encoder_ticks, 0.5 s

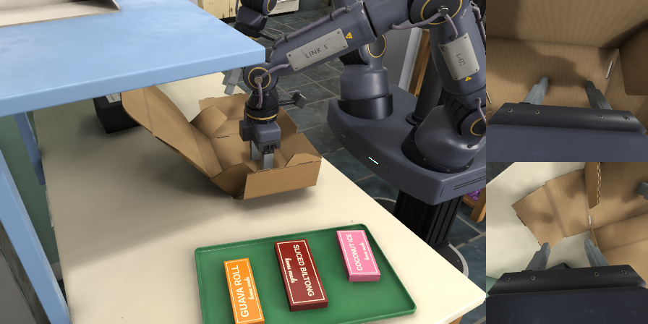R joints -7 16 9 107 -38 46 53, 489 -174 108, 38 0 -93, 29 95 12, 64. L joints -19 44 3 85 -24 60 28, 507 58 15, 0 0 -100, 12 99 0, 70. Torso joints 367. Base. Camera 830 719 542, -32 -75 -58, -92 40 -1
1974,2231,2150,3262,1617,2570,2656,64,1834,2550,2082,3019,1773,2733,2364,70,367,0,0,2048

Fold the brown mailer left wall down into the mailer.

1931,2295,2104,3118,1772,2751,2991,109,1836,2556,2080,3023,1771,2723,2366,70,367,0,0,2048
